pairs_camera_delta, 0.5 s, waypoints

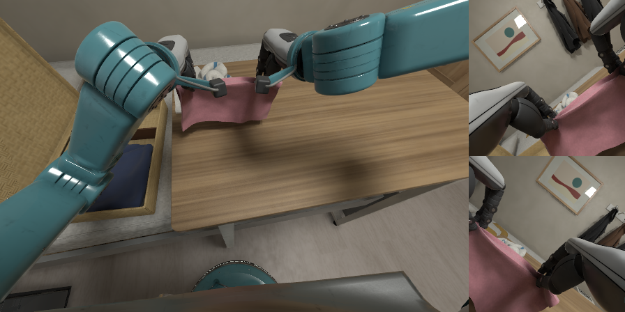R 65 -188 401, -17 14 98, -14 -98 11, 0, tips 14 33 125, 22 47 125, 3 47 126. L -98 -167 387, 4 11 99, 14 98 -12, 0, tips 16 -34 124, 22 -50 126, 4 -49 126. Base. Head -5 58. Camera 651, 0 -53 -85

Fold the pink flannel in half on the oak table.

R: position x=+0 y=+0 z=+1 thumb thumb_x=+6 thumb_y=+40 thumb_z=-19 index index_x=-4 index_y=-24 index_z=-13 middle middle_x=+2 middle_y=-13 middle_z=-8 | L: position x=+0 y=+0 z=+1 grip=-1 thumb thumb_x=+4 thumb_y=-38 thumb_z=-19 index index_x=-5 index_y=+27 index_z=-15 middle middle_x=+2 middle_y=+14 middle_z=-8 | base forward=+0 left=+0 turn_left=+0.0 | head pan=-0.1 tilt=+0.0
